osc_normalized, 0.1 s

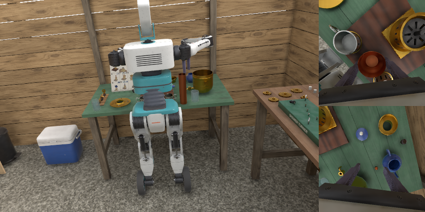R 540 -301 897, 0 0 -100, 86 -51 0, 86. L 232 -6 792, 1 2 -100, 86 -51 0, 89. Base. Camera -1606 -91 1619, 89 3 -45, -1 -100 -10

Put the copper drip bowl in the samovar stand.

[0.000, 0.000, 0.000, 0.000, 0.000, 0.000, -0.34, -0.001, 0.003, -0.013, 0.000, 0.000, 0.000, -0.30, 0.000, 0.000, 0.000]
